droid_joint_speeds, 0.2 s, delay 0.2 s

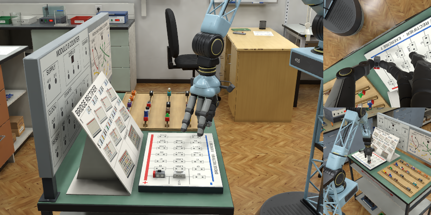R joints -3 39 12 113 -16 32 -14, 642 125 104, -3 -2 -100, 76 65 -4, 10, tips 0 -19 175, 30 95 176, 0 15 176, -30 106 172. Torso joints 620. Camera 1096 1321 630, -22 -91 -35, -97 23 -1

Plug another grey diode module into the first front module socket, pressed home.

[-0.23, 0.24, 0.15, -0.48, -0.15, 0.31, -0.27, 1.00, 0.000, 0.000, 0.000, 0.000, 0.000, 0.000, 0.000, 0.000, 0.000, 0.000, 0.000, 0.000, 0.000]
